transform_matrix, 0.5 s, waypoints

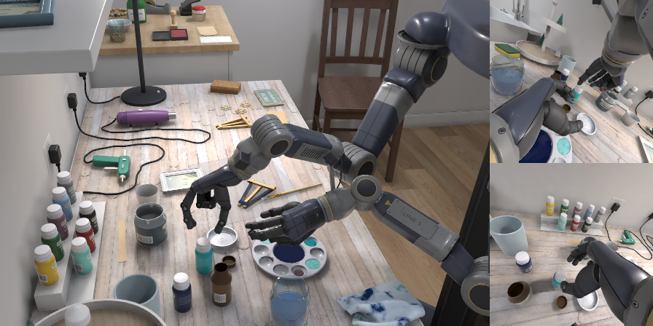R 636 38 114, 15 31 -94, 90 -44 0, 43, tips 15 18 124, 24 76 125, 7 76 125, -10 40 66, -21 39 60. L 516 20 94, 75 -50 -44, -59 -80 -11, 52, tips 15 -13 124, 24 -80 125, 6 -80 125, -10 -40 66, -22 -39 59. Camera 693 847 768, -14 -84 -53, -99 16 2
right matrix: 0.413 0.898 0.153 0.636 0.843 -0.440 0.309 0.038 0.345 0.001 -0.939 0.114; gripper: 0.043; thumb: 0.015 0.018 0.124; index: 0.024 0.076 0.125; middle: 0.007 0.076 0.125; ring: -0.010 0.040 0.066; little: -0.021 0.039 0.060
left matrix: 0.301 -0.593 0.747 0.516 -0.342 -0.798 -0.496 0.020 0.890 -0.106 -0.443 0.094; gripper: 0.052; thumb: 0.015 -0.013 0.124; index: 0.024 -0.080 0.125; middle: 0.006 -0.080 0.125; ring: -0.010 -0.040 0.066; little: -0.022 -0.039 0.059

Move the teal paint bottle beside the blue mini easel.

right gripper: 0.044; thumb: 0.015 0.017 0.124; middle: 0.006 0.076 0.125
left matrix: 0.286 -0.568 0.772 0.515 -0.298 -0.818 -0.492 0.020 0.911 -0.089 -0.403 0.085; thumb: 0.015 -0.014 0.124; middle: 0.006 -0.081 0.125; ring: -0.010 -0.041 0.066; little: -0.021 -0.039 0.059
